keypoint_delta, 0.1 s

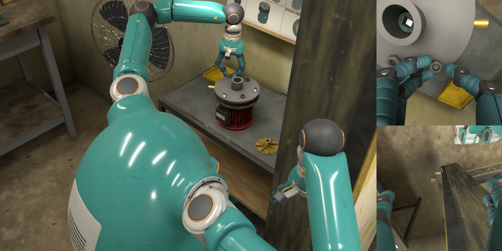R 218 723 508, 0 100 0, -53 0 85, 126, tips 0 -75 146, 12 74 147, -12 74 147. L 130 847 1241, -1 100 0, -95 -1 31, 16, tips 0 17 144, 12 -19 146, -12 -14 147. Base. Camera 1024, -2 66 75, 100 3 0

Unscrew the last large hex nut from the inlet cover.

R500500500 L501497500498501506503501494t500500500i500499500m500499500 B500500500
